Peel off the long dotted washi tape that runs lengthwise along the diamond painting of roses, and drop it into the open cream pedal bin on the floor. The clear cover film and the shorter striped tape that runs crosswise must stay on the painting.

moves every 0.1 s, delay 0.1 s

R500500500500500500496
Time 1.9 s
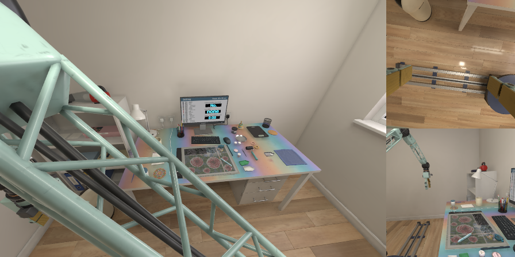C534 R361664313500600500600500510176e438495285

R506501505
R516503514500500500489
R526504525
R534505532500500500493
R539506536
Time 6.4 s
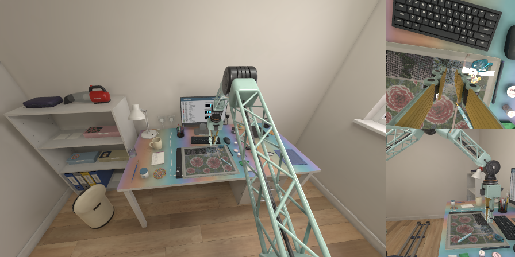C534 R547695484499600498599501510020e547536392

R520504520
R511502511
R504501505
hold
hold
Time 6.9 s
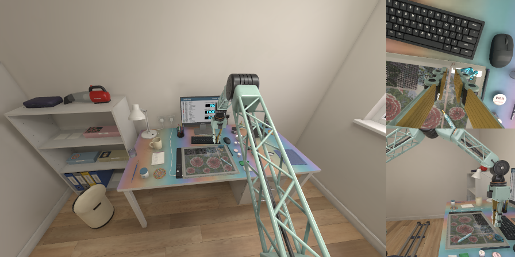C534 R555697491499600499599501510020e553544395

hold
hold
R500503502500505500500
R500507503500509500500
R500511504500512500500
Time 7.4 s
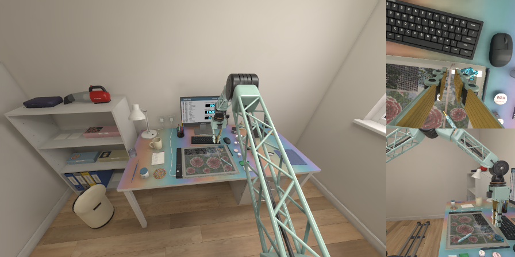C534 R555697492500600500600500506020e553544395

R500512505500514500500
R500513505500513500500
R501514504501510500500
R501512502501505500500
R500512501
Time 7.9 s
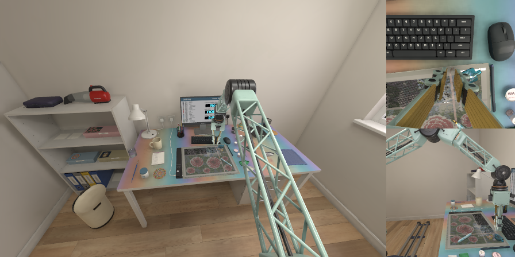C534 R555704494500600500599500484020e553550398

R499508500
hold
hold
hold
hold
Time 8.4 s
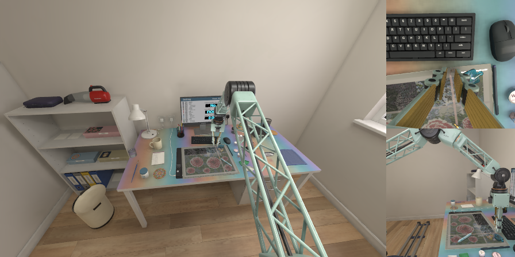C534 R555707494500600500599500484020e553552399

R500501500
R500503500
R500504500
R500503501
R500503501
R500504500
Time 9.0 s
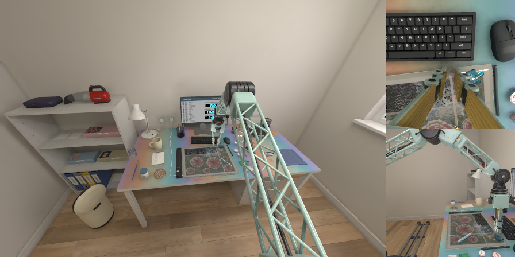C534 R555708494500600500599500484020e553553399

R500504499
R500504499
R500504500
R500504500
R500503500
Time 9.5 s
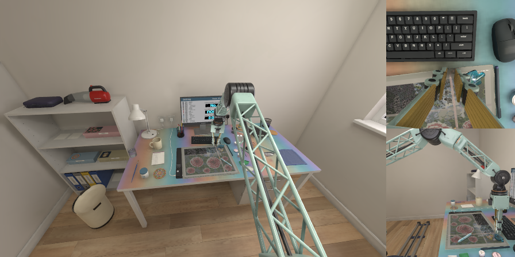C534 R555710494500600500599500484020e553554399

R500500500
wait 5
R500500500500501500500
R501499500500501500480
R501500500
hold
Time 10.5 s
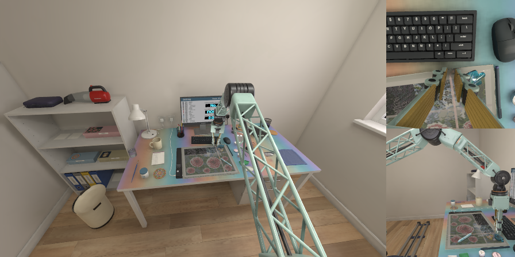C534 R555710494500600500599500483020e553554399

hold
hold
hold
hold
R500501500
hold
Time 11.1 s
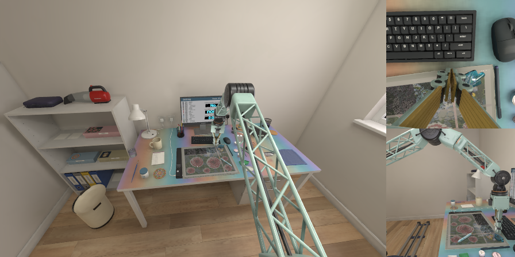C534 R555710494500600500599500483001e553554399

hold
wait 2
R500493492
R501484484
R502475478
R503474475
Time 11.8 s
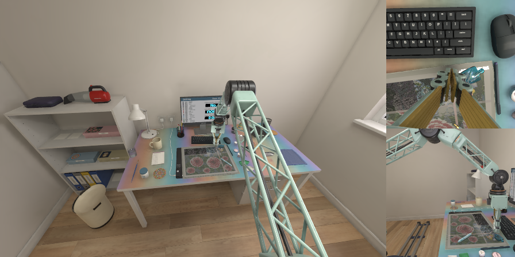C534 R555707490500600500599500483001e553549398

R503474473
R503472473
R502472473
R502473473
R503474475
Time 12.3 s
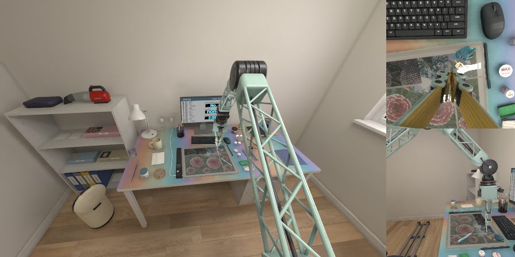C534 R557693476500600502599500483001e554528388

R503476476
R502480480
R501486486
R501493493
hold
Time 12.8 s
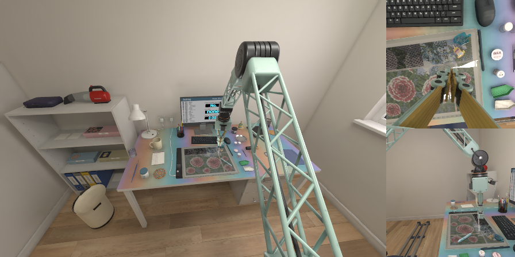C534 R558682466500600502599500483001e555514379

hold
hold
hold
R499505510
R498510521
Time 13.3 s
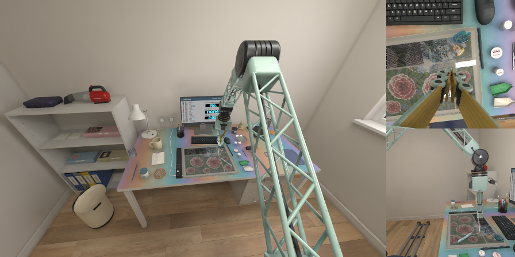C534 R558681464500600500599500483001e555514379

R497516531
R496518534
R496522536
R496525534
R497529530
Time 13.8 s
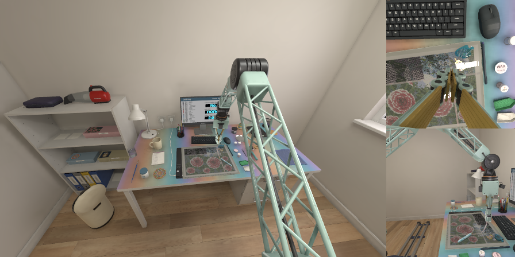C534 R556689480500600498599500483001e554531389

R497533525
R498534519
R498531514
R499524510
R499517507
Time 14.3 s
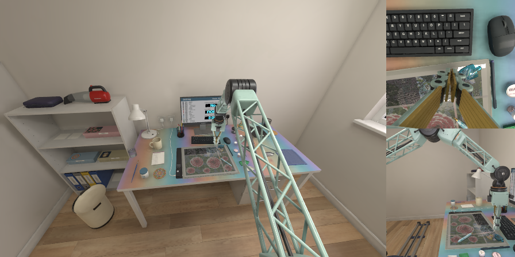C534 R555706492500600498599500484001e553551398

R500508503
hold
hold
hold
hold
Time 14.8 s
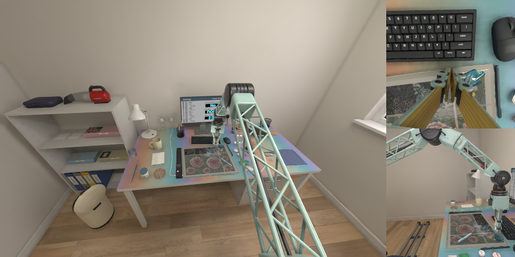C534 R555710494500600500599500483001e553554400

R500500500500500500519
R500499501
R500499501
R500498500
R500496499
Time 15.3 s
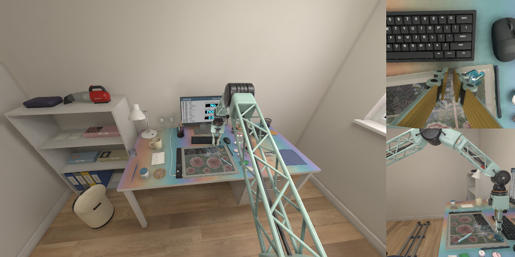C534 R555710494500600500599500483020e553554399

R499486500
R497476500
R490470497
R483473492500499500506
R471483486499497500500
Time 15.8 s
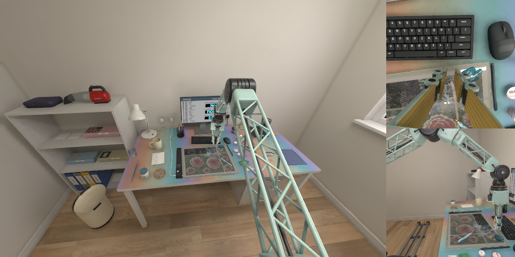C534 R553701493500600500599500483020e552547397

R461492481498496500500
R454499479498495499500
R454500477498495500500
R454500477498495500500
R455499478498495501500
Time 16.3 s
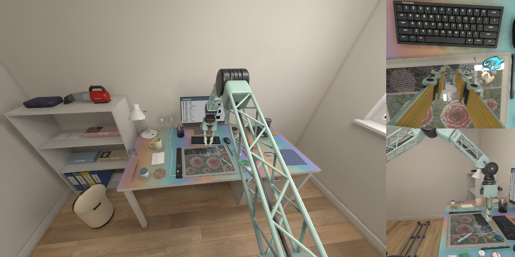C534 R533697483501600499600499491026e539537392

R454499478498495501500
R455500478498496501500
R454500478499496501500
R454499477499495501500
R455499477498495500500
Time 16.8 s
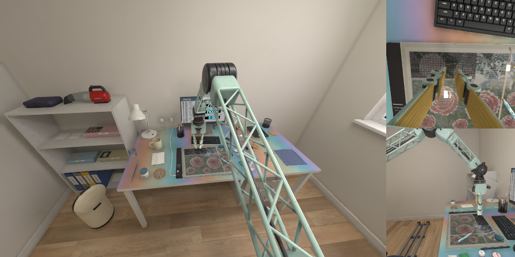C534 R508696471501600498600499499026e523532387

R456500479498495500500
R460500481498496501500
R466500483498497501500
R475500488499497501500
R482500492
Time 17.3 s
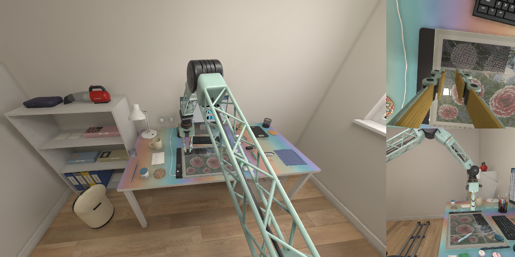C534 R486696460502600497600499507026e509529382

R491499496
R497500498499500501500
hold
hold
R500511500
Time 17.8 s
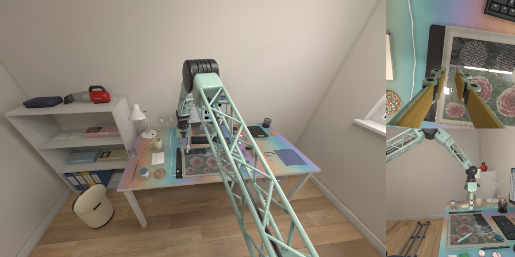C534 R481696458501600496600499509026e506529381

R500522500
R500529501
R500526500
R500519500
R500514500
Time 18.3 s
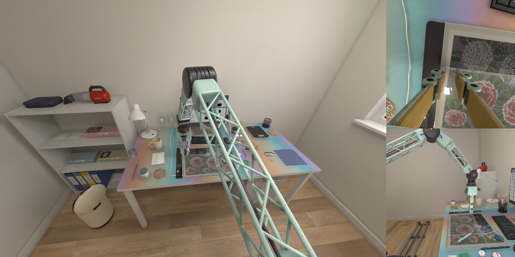C534 R481706458501600495600500509026e505536385

R500510500
R500508500
hold
R500507500
hold
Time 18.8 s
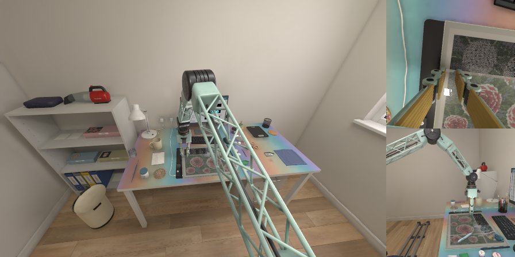C534 R481710458501600496600500509026e504538386

hold
R500507500499500500493
hold
hold
hold
hold
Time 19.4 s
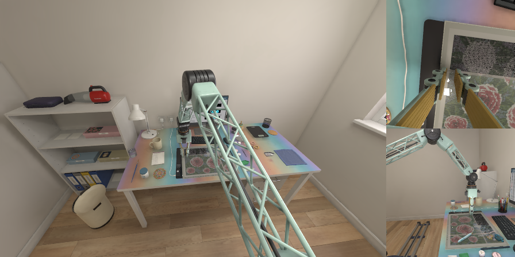C534 R481710458501600496600500509020e504539386

hold
R500507499500500500493
hold
R501507499
hold
R501507499499500500495
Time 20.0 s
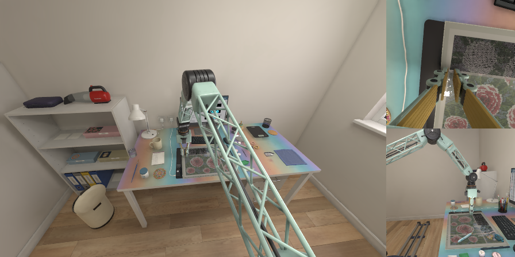C534 R481710458501600497600500509014e504538386

hold
hold
R501507499
R501507499499500500496
hold
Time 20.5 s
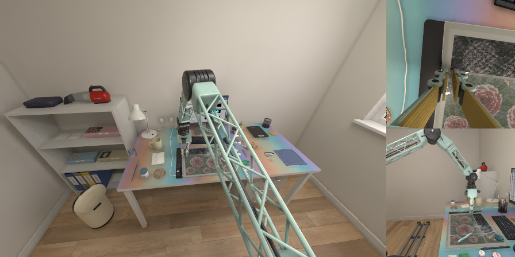C534 R481710458500600496600500509007e505538386

R501507500
hold
hold
R500507499
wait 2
R500501499
R500496499500500500509
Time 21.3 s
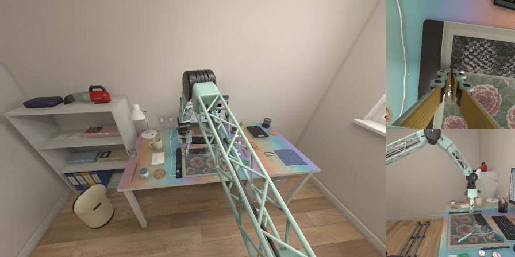C534 R481711458501600496600500509002e505539386

R500495500
R499495500500500500518
hold
R499500500
hold
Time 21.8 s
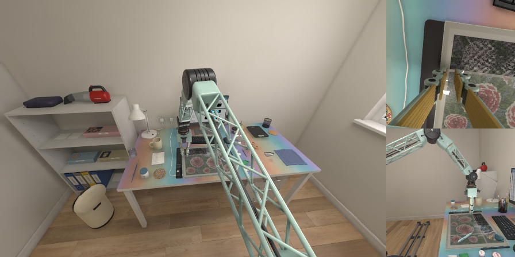C534 R481709458501600496600500509020e505537386

hold
hold
R504499500500500500520
R509499501
hold
hold
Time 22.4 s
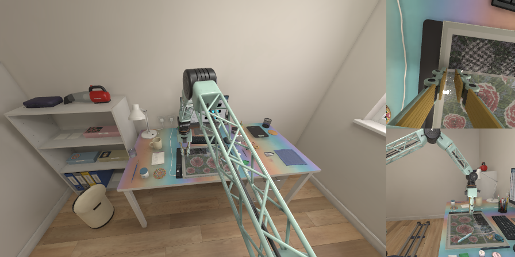C534 R483709458501600496600500509026e506537386

hold
R501500500
hold
hold
hold
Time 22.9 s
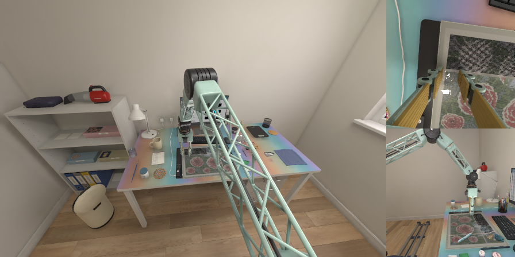C534 R483709458501600496600500509040e506537386

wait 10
R499501500500500500482
R498502500
R498503500
R499503500
R500503500
R500503500
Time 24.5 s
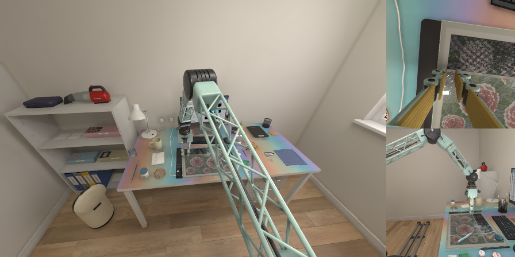C534 R483710458501600496600500509022e506538386

R500503500
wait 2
R501503500500500500495
R502503500500500500490
R503504500499500500490
R503504500
R503503500500500500497
hold
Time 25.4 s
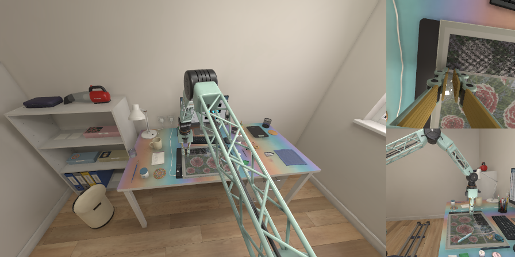C534 R483710458500600496600500509012e506538386

R502503500
hold
hold
hold
hold
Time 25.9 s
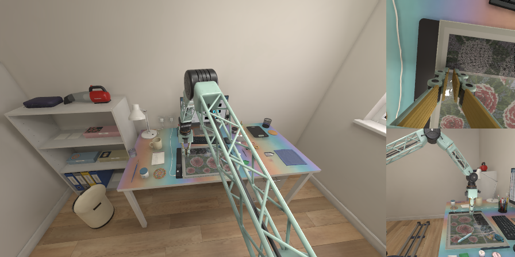C534 R484710458500600496600500509011e507538386

hold
R501499500
R501496500499500500513
R499495500
R496497500500500500525
R495499499
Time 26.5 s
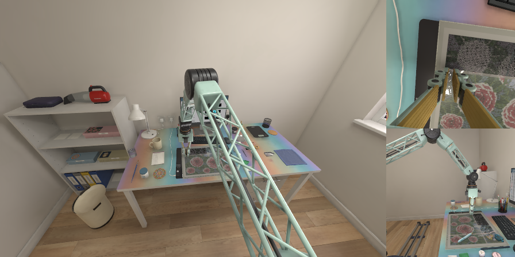C534 R484709458500600496600500509015e507537386

R496500499
hold
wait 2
R501501500500500500477
R502501500
R502502500
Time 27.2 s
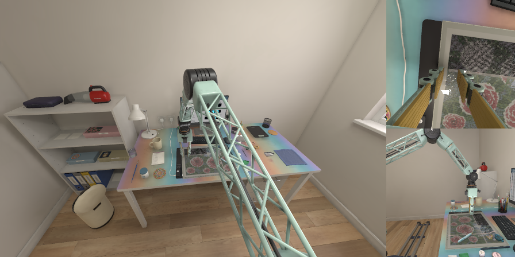C534 R483709458500600496600500509035e506537386

R501502500
R500503500
R500502500
R500503501
R500504500
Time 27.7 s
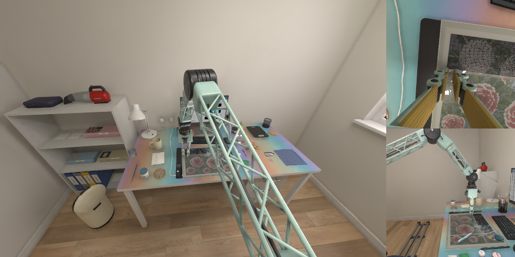C534 R483710458500600496600500509013e506538386

hold
hold
R500504500500500500494
R500504500500500500494
R500504500500500500494
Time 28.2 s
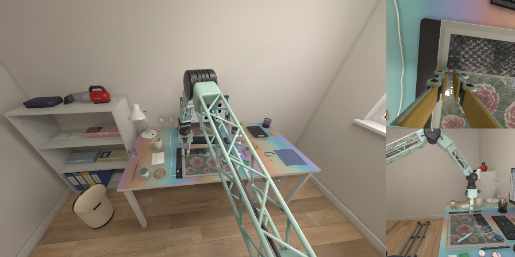C534 R483710458501600496600500509012e506538386

R500503500
hold
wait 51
R500501500
R500499500
hold
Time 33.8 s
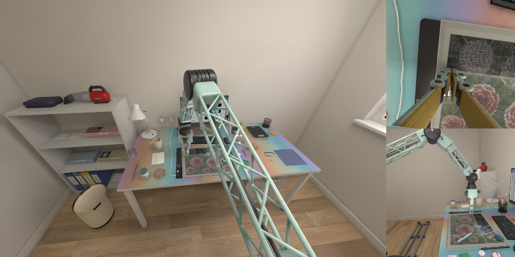C534 R483711458501600496600500509002e506538386

hold
R500500500
hold
R500499500500500500520
R500499500
R500497500
hold
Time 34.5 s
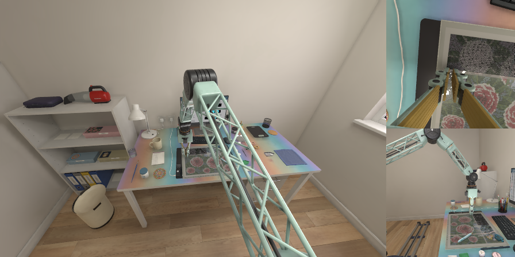C534 R483710458501600496600500509014e506538386

hold
hold
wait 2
R505500501500500500509
R510499501
R508500501
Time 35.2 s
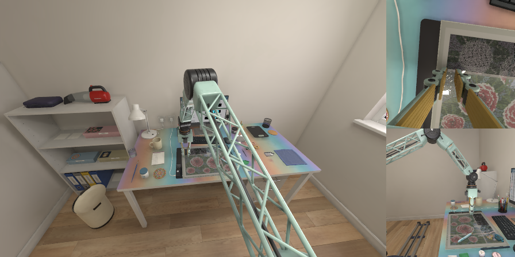C534 R484709458501600496600500509021e507537386

R502502500
R499505499
R500504499
hold
R500503500
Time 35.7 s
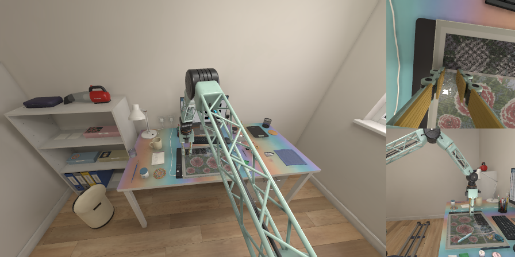C534 R486710459500600496600500509030e508537387

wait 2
R501503500499500500495
R502503500500500500490
R503504500
R503504500500500499490
R503504500
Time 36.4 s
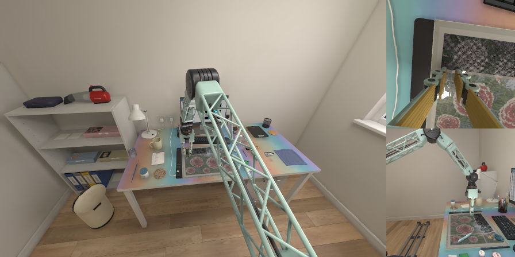C534 R487710459501600496600500509020e508537387

R503504500499500500490
R503504500500500500492
R502504500500500500500
R501504500
hold
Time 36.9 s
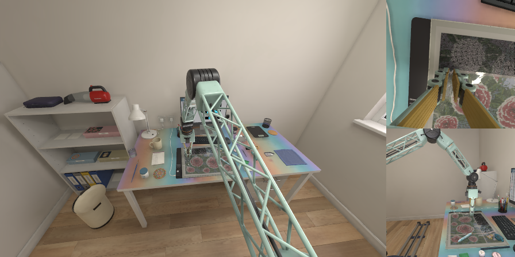C534 R488710459501600496600499509011e509537387

hold
hold
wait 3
R501501500
R500498500500500501518
R498497500
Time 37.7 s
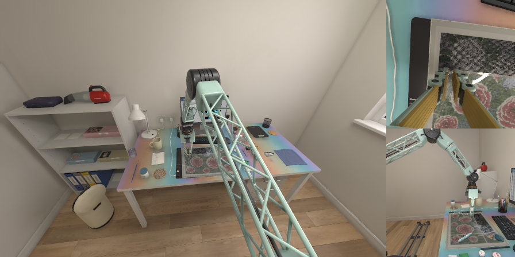C534 R488710459501600496600499509011e509537387

R495497499500500500535
R494499499
R494500499
hold
hold
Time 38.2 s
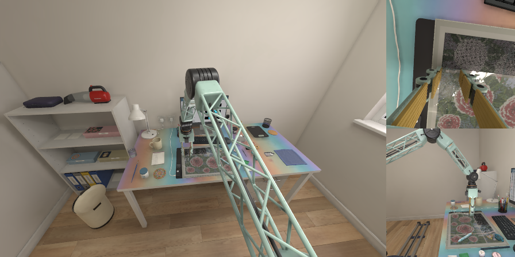C534 R486709458501600496600500509046e508537386

hold
R504500495500500500488
R507499490
R505500492
R502502498
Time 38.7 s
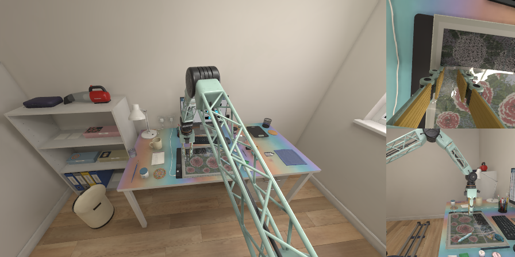C534 R487709456501600496600500509034e508535386

R500505500
R500504500
R500504500
hold
hold
hold
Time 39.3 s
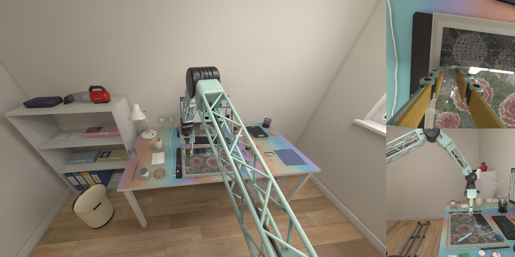C534 R488710456501600496600500509034e508536386

hold
R499503499500500500506
R497503499500500500510
R497503499
R497503499500500500506
R497503499
R497503499
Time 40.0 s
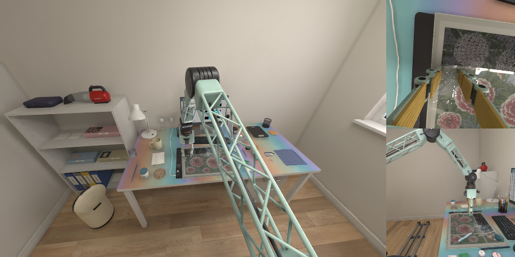C534 R486710456501600496600500509048e508536386

hold
hold
hold
R500500500
R500496499499500500490
